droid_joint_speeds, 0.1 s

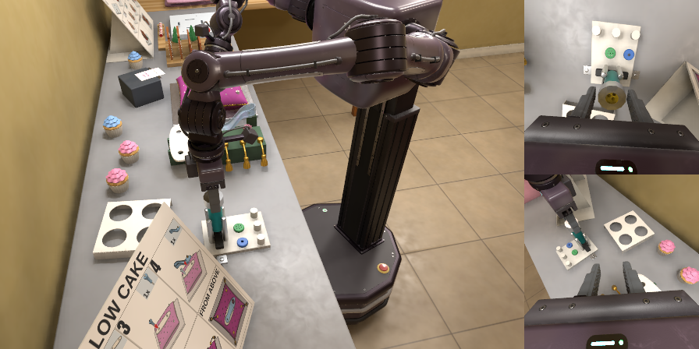R joints 111 52 -94 127 -56 -13 -51, 506 -51 231, 59 43 -68, 59 -80 0, 36. L joints 116 19 -122 70 -76 30 119, 592 163 137, 0 0 -100, 32 95 0, 50. Torso joints 705. Base. Camera 816 735 740, -39 -64 -66, -85 52 -1

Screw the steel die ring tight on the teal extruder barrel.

[0.00, -0.01, 0.00, -0.01, 0.00, 0.00, 0.00, 0.67, 0.00, 0.00, 0.00, 0.01, 0.00, 0.00, -0.02, 0.71, -0.001, 0.000, 0.000, 0.00]
